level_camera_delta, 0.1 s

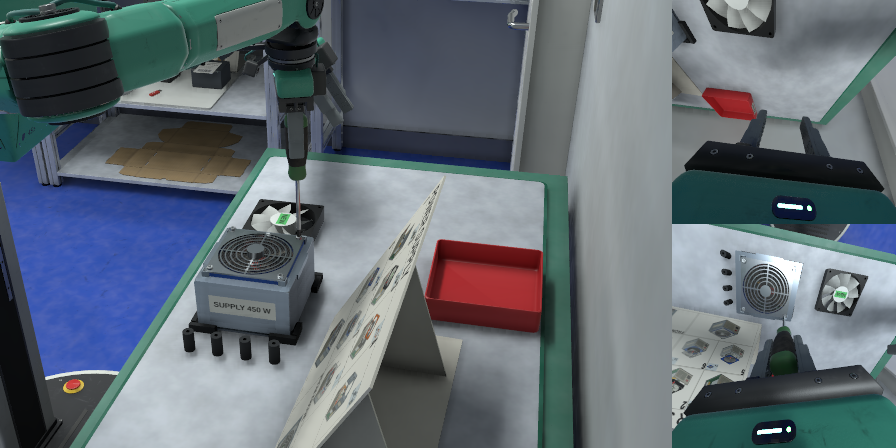R -60 532 1107, 1 100 0, -13 0 99, 29. L 5 593 1361, 54 82 -17, 30 0 95, 50. Base. Camera 795, 0 52 86, 100 0 0

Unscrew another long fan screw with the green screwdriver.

R500497501500502500471 L500500500 B500500500
